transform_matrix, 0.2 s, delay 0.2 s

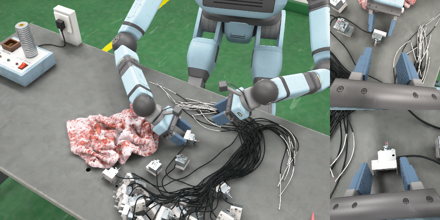R 711 -93 29, 1 78 -62, 100 -5 -5, 54. L 694 23 140, 2 -74 -67, -100 -3 0, 48. Camera 1585 116 1041, -68 -21 -70, -26 97 -4
right matrix: 0.072 0.997 0.010 0.711 0.621 -0.053 0.782 -0.093 0.781 -0.050 -0.623 0.029; gripper: 0.054
left matrix: 0.023 -0.999 0.025 0.694 -0.666 -0.034 -0.745 0.023 0.745 0.001 -0.667 0.140; gripper: 0.048

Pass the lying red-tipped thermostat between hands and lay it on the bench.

right matrix: 0.072 0.997 0.010 0.711 0.622 -0.052 0.781 -0.093 0.779 -0.050 -0.624 0.027; gripper: 0.061
left matrix: 0.023 -0.999 0.024 0.695 -0.666 -0.033 -0.745 0.022 0.745 0.001 -0.667 0.141
